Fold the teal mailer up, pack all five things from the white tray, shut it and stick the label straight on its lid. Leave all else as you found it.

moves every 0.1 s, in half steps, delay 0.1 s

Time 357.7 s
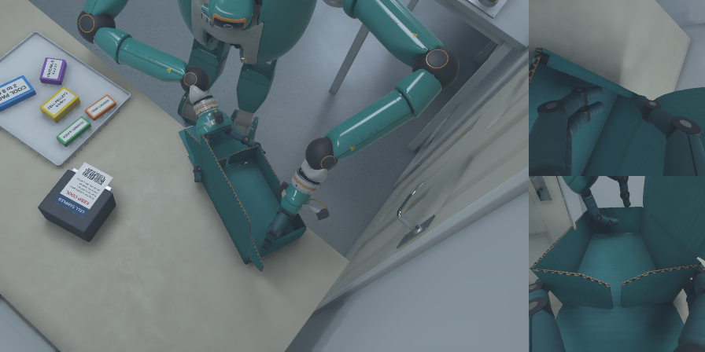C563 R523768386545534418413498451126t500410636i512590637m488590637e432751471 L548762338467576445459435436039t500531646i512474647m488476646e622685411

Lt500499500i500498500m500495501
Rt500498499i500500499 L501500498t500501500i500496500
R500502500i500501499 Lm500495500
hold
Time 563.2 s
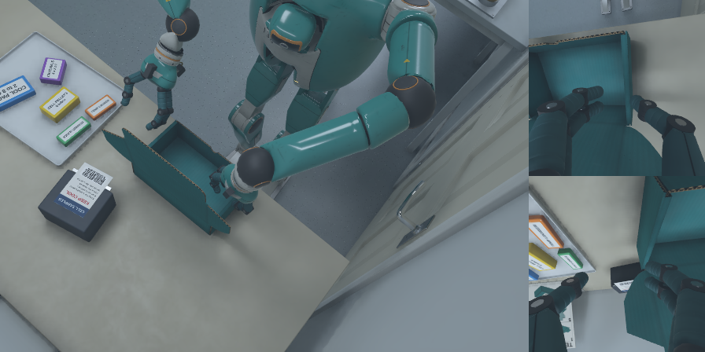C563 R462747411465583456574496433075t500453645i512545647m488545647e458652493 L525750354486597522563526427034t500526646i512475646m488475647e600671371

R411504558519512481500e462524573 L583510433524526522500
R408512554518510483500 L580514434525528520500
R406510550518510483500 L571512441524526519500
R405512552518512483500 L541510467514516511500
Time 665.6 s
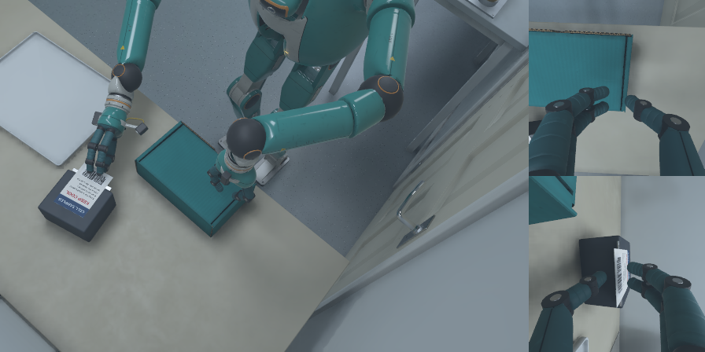C563 R446759373482525405488403477026t500478646i512521647m488521646e469726500 L520741357498600501576502436020t500519645i512482646m488482647e589687389

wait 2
Rt500503500i500497500m500498500
R499498502t500506500i500495500m500495500
Ri500495500
Rt500506500i500494500m500495500
R503500499t500506500i500494500m500495500
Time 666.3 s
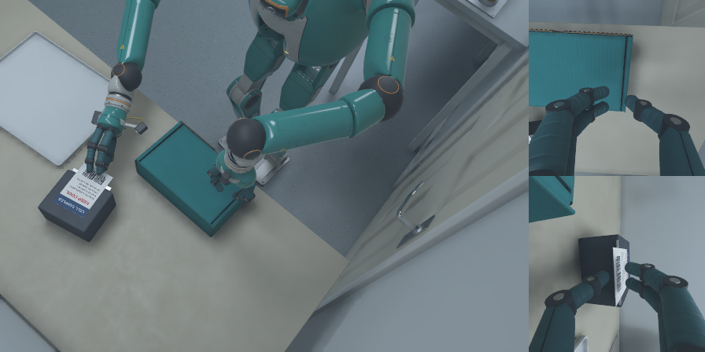C563 R446759373482525405488404477017t500483646i512517647m488517647e469726500 L520741357498600501576502436020t500519645i512482646m488482647e589687389

Rt500505500i500494500m500495500
Rt500505500i500494500m500495500
Rt500505500i500494500m500495500
Rt500505500i500494500m500495500
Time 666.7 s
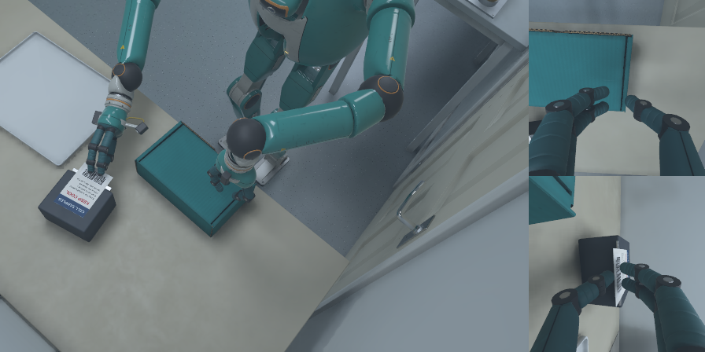C563 R446759373482525405488403477005t500489646i512510647m488512647e469726500 L520741357498600501576502436020t500519645i512482646m488482647e589687389

Rt500505500i500494500m500495500
R501494503m500495500
R502484504t500502499i500497499m500499500
R503474507503500499500t500504498i500497498m500499499
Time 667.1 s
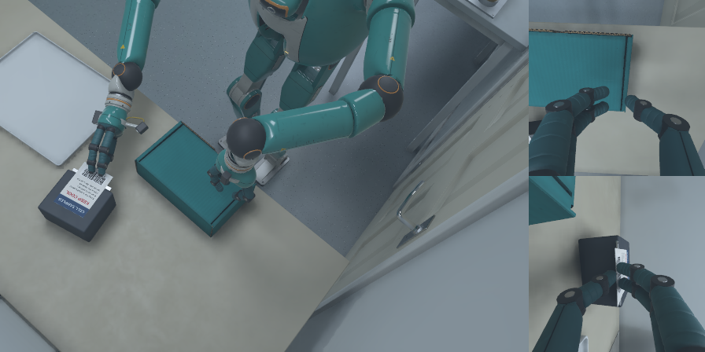C563 R446758373482525405488403477000t500492647i512507648m488508647e467726501 L520741357498600501576502436020t500519645i512482646m488482647e589687389

R505464510504500498500
R508452514507500497500t500505498i500497499m500497499
R510448518509500496500
R516436524517500492500m500496499
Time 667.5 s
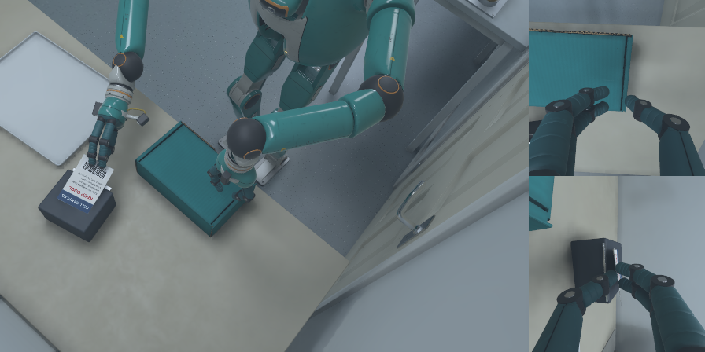C563 R448749376482529406487405473000t500493646i512506647m488509647e460715504 L520741357498600501576502436020t500519645i512482646m488482647e589687389

R527430533523500489500i500496499 L498502496
R554440531521504489500e481394507 L490500478
R584466521517508492500 L483500462500498500500
R599482507510512495500 L487502471
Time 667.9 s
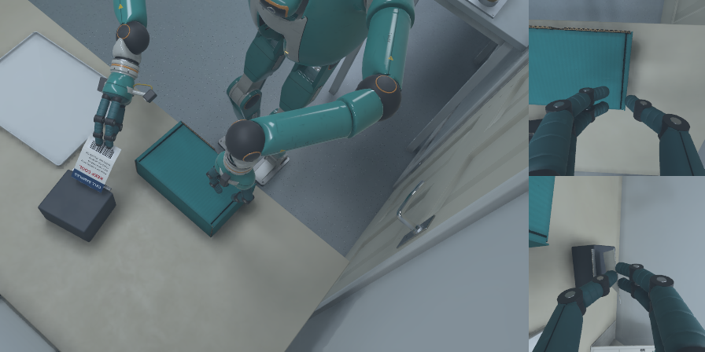C563 R457737382483543412479411460000t500493646i512506648m488508647e456695506 L519741354498600501577502436020t500519645i512482646m488482647e583687390

R604486498504512498500
R607492497501512498500e531504460
R606494499501512498500e538500453
R606494499501514498500e546502448
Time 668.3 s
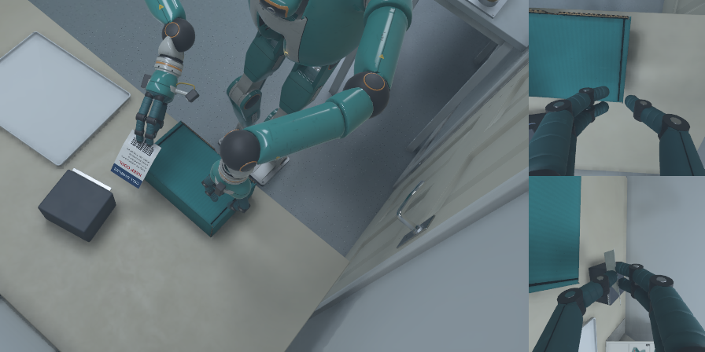C563 R480734383476547415474412459000t500493646i512506648m488508647e462696498 L518741352498600501577502436020t500519645i512482646m488482647e582687391

R604496498501514498500e552504445
R605492496501512498500e560500443
R598494497503512499500e563500447
R561496500e543500468
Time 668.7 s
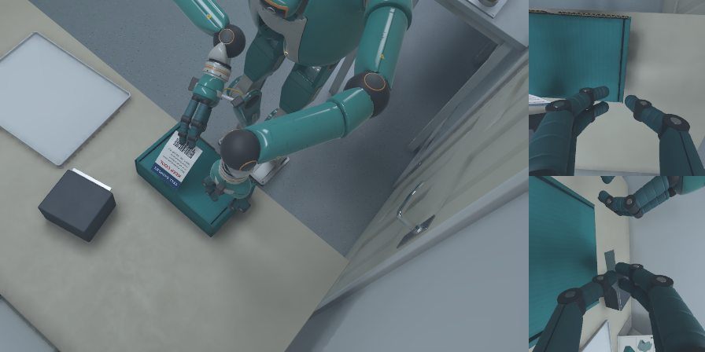C563 R502733383468548418469413461000t500493646i512506648m488508647e475696486 L518741352498600501577502436020t500519645i512482646m488482647e582687390

R521500501e515500491
Re503498499
hold
hold
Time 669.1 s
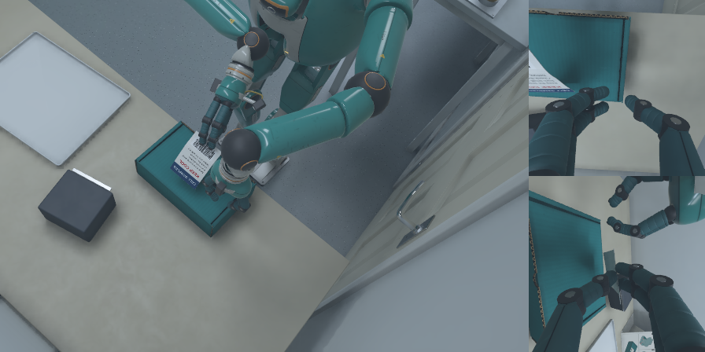C563 R507733383466548419468413461000t500493646i512506648m488508647e477696485 L518741352498600501577502436020t500519645i512482646m488482647e582687391

hold
R497518501 L475504518
R496538500 L455508536
R495544501 L464506528
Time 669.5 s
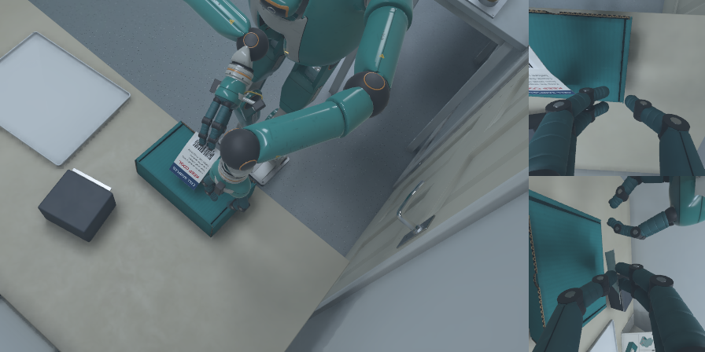C563 R507736383467549419468414461000t500493646i512506648m488508647e477699485 L514742354498600501577502436020t500519645i512482646m488482647e579688392

R498536503497500501500 L488500509
R506530506496498502500
R509528508e503514499
R508526510498500503500e503512499
